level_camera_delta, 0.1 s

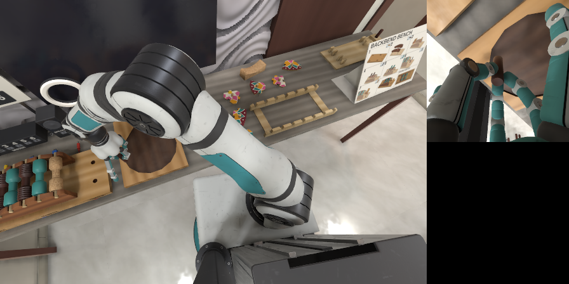R -369 710 283, 0 100 0, 94 0 35, 12, tips 0 -13 146, 89 -29 145, 9 11 146, -9 12 146, -89 -29 145. Base. Camera 843, 0 90 44, 100 0 0

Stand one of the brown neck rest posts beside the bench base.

R454501476500500501488t500514492i501500500m491489492r508488492l499500500 B500500500
